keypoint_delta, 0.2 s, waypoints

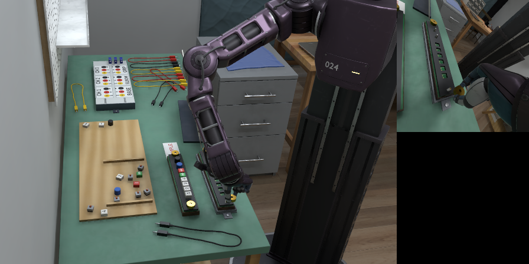R 158 836 968, 0 100 0, 58 0 82, 11, tips 13 23 104, 13 54 105, 5 38 53, -9 35 47, -18 35 43. Base. Camera 896, 4 54 84, 100 -7 0

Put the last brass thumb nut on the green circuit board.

R493500505506501509494501492t502515496i502485495r500500500l501499500 B500500500
